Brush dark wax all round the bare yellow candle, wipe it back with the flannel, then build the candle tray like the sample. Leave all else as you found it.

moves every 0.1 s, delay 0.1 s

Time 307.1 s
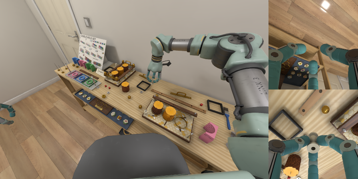C545 R535602372501600500468500405015t500484645i514508645m486508646e583532320 L336613307490599509414496449030t500523646i520488647m480488647e355556232 E496545

R502499500 L503497499
hold
hold
hold
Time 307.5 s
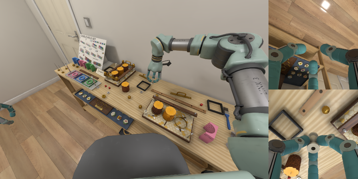C545 R536603372501600500468500405015t500484645i514508645m486508646e583532320 L336613307490599509414496450030t500523646i520488647m480488647e355556232 E496545

hold
B502503493
B506510478
L501499501 B510519460
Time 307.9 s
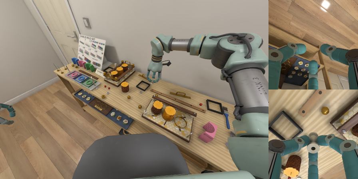C545 R535602372501600500468500405015t500484645i514508645m486508646e582532321 L336613307490599510414496449030t500523646i520488647m480488647e355556231 E496545

B514525446
B516528439
B517529437
B516528440
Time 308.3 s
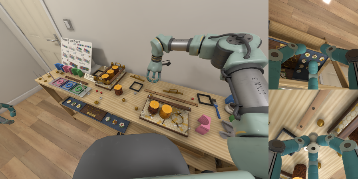C545 R536603372501600500468500405015t500484645i514508645m486508646e583532320 L337614307491599509414496450030t500523646i520488647m480488647e356556232 E496545

B514523450
R504498497500500501500 B509516464
R503498497 B504508482
B502505489
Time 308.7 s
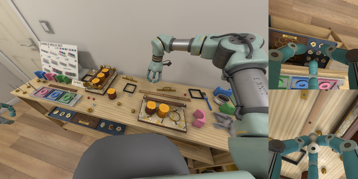C546 R537603372501600500468500405015t500484645i514508645m486508646e584532319 L337614307490599509414496450030t500523646i520488647m480488647e357556229 E496545

B502509481
B503519463
B505527448
B507532439
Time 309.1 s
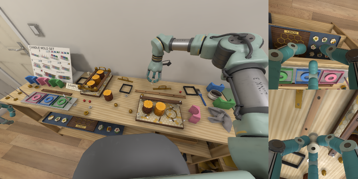C545 R535602372500600500468500405015t500484645i514508645m486508646e581532321 L336612307490599510414496450031t500523646i520488647m480488647e354556232 E496545

B508533436
B507531440
B505525450
B504517464
